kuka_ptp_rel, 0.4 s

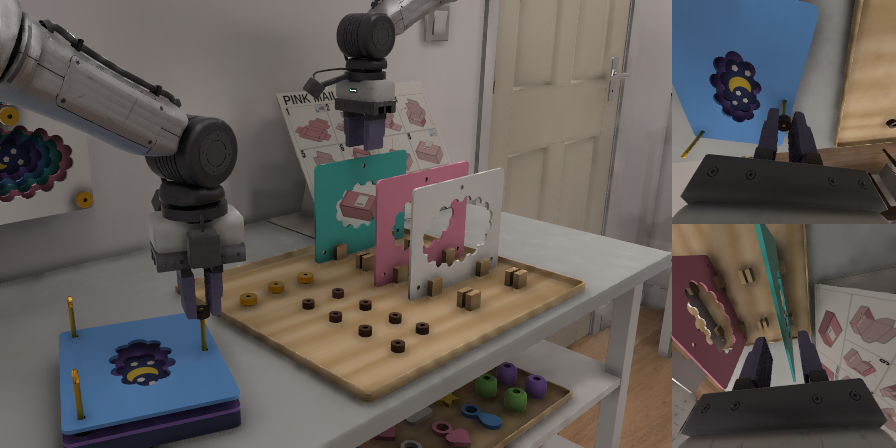R joints -1 61 -77 125 12 -65 1, 108 -272 202, 0 0 -100, 98 -21 0, 34. L joints -4 44 -89 105 -4 -61 59, 14 203 97, 0 0 -100, -53 -85 0, 16. Torso joints 689. Base. Camera -508 675 400, 55 -78 -29, -81 -58 0

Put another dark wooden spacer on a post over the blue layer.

R: PTP_REL {A1 0.00, A2 -0.09, A3 -0.01, A4 -0.04, A5 -0.01, A6 -0.02, A7 0.00}
L: PTP_REL {A1 -0.18, A2 -3.36, A3 0.66, A4 -8.52, A5 0.01, A6 5.17, A7 -0.27}
L: GRIP(30.9)
